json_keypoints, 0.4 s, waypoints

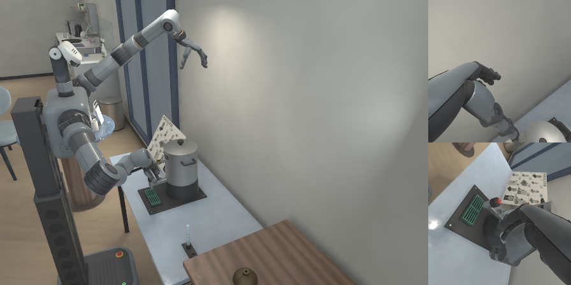R 384 -136 236, 38 -16 -91, 11 99 -12, 26, tips 17 26 123, 25 68 124, 6 68 124, -13 40 67. L 631 -24 780, 0 0 -100, -100 0 0, 96, tips 17 13 122, 29 -106 123, 6 -107 125, -18 -107 121. Base. Camera 174 -1391 1115, 34 82 -46, 93 -38 2
{"right": {"points": [337.9, -117.7, 345.0, 380.9, -158.9, 238.3, 386.1, -114.0, 232.8], "thumb": [17.1, 25.8, 123.3], "index": [25.4, 67.7, 124.4], "middle": [5.6, 67.9, 124.2], "ring": [-13.1, 40.1, 66.8]}, "left": {"points": [631.0, -23.3, 899.6, 573.1, -23.5, 779.5, 689.1, -23.6, 779.6], "thumb": [16.8, 12.7, 121.9], "index": [29.1, -106.0, 123.5], "middle": [5.6, -106.9, 124.6], "ring": [-18.0, -107.0, 121.0]}, "base": [0.0, 0.0, 0.000]}

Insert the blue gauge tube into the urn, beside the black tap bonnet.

{"right": {"points": [362.5, -258.5, 349.3, 414.7, -273.7, 239.8, 399.9, -230.1, 236.5], "thumb": [17.0, 25.6, 123.5], "index": [25.5, 68.0, 124.5], "middle": [5.6, 67.8, 124.5], "ring": [-13.2, 40.5, 66.5]}, "left": {"points": [631.8, -23.6, 899.6, 573.8, -23.7, 779.6, 689.8, -23.8, 779.6]}}
